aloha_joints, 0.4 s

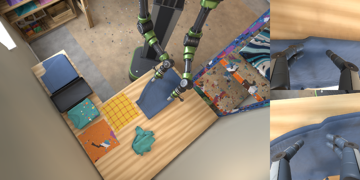R joints -46 11 74 -40 -83 -91, 447 59 47, 0 0 -100, -78 62 0, 60, tips 0 -39 146, 12 38 147, -12 38 146. L joints 5 10 75 32 -59 125, 577 218 46, 0 0 -100, 77 -64 0, 60, tips 0 39 145, 12 -38 147, -12 -38 147. Torso joints 754. Base. Camera 1020 -106 1399, -30 0 -95, -22 97 7
[0.093, 0.183, 1.303, 0.556, -1.027, 2.178, 0.47, 0.000, 0.039, 0.145, 0.012, -0.038, 0.147, -0.012, -0.038, 0.147, -0.807, 0.195, 1.287, -0.703, -1.441, -1.585, 0.47, 0.000, -0.039, 0.146, 0.012, 0.038, 0.147, -0.012, 0.038, 0.146, 0.754, 0.000, 0.000, 0.000]

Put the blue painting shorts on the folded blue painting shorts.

[0.086, 0.188, 1.257, 0.561, -0.989, 2.161, 0.48, 0.000, 0.040, 0.146, 0.012, -0.038, 0.147, -0.012, -0.038, 0.147, -0.805, 0.201, 1.240, -0.705, -1.406, -1.553, 0.48, 0.000, -0.039, 0.146, 0.012, 0.038, 0.146, -0.012, 0.038, 0.146, 0.754, 0.000, 0.000, 0.000]
